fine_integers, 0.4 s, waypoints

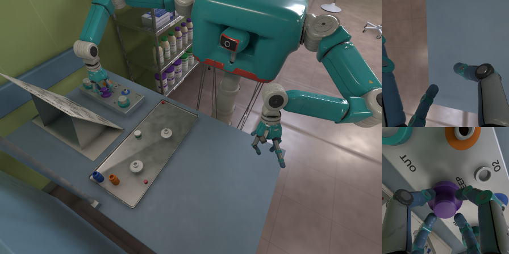R 419 -539 930, 1 0 -100, -17 99 0, 42, tips 0 -27 123, 27 0 123, 0 28 123, -28 0 123. L 418 272 993, 27 28 -92, 66 -75 -4, 36, tips 0 25 124, 96 0 108, 0 -24 123, -96 0 108. Base. Camera 847 161 1578, -54 -25 -81, -46 88 3
41930,-53871,93014,-2654,31222,60,4182,0,-2744,12290,2717,0,12293,0,2778,12262,-2755,0,12274,41815,27171,99333,-27358,-10192,-5371,3560,0,2489,12357,9650,0,10834,0,-2411,12343,-9627,0,10840,0,0,0

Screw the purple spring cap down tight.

41909,-53975,92961,-15646,27179,-1,3744,0,-2344,12290,2317,0,12293,0,2478,12262,-2455,0,12274,41824,27183,99316,-27358,-10193,-5362,3624,0,2490,12356,9597,0,10865,0,-2489,12347,-9624,0,10844,0,0,-1
